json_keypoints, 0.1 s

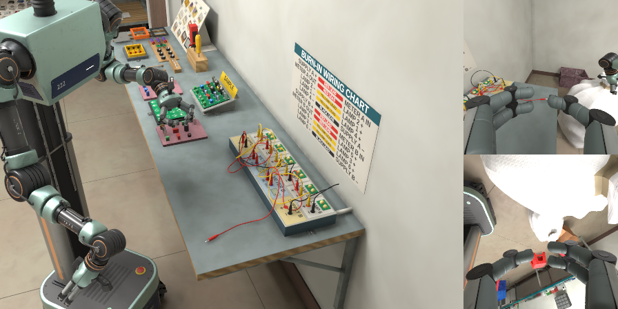R 371 -449 65, -49 -33 -81, 18 -95 27, 18, tips 0 -19 130, 12 17 131, -12 17 131. L 419 145 323, 78 -54 -32, -57 -82 0, 18, tips 0 18 129, 12 -17 130, -12 -17 130. Base. Camera 1165 -1034 1197, -35 73 -59, 90 43 0
{"right": {"points": [429.7, -410.1, 161.8, 367.6, -431.2, 59.4, 374.4, -467.5, 70.0], "thumb": [0.0, -18.5, 130.0], "index": [11.5, 17.3, 130.6], "middle": [-11.5, 16.9, 130.6]}, "left": {"points": [325.7, 209.7, 361.9, 408.3, 129.4, 323.4, 430.0, 160.6, 323.5], "thumb": [0.0, 18.1, 129.4], "index": [11.5, -17.1, 130.4], "middle": [-11.5, -17.1, 130.4]}, "base": [0.0, 0.0, 0.000]}

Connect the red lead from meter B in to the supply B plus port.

{"right": {"points": [429.7, -410.5, 161.7, 367.6, -431.5, 59.3, 374.4, -467.9, 69.9], "thumb": [0.0, -18.5, 130.2], "index": [11.5, 17.3, 130.9], "middle": [-11.5, 17.4, 131.0]}, "left": {"points": [325.8, 209.5, 362.0, 408.5, 129.2, 323.6, 430.1, 160.4, 323.7], "thumb": [0.0, 18.2, 129.4], "index": [11.5, -17.0, 130.5], "middle": [-11.5, -17.2, 130.4]}, "base": [0.2, 0.3, 0.003]}
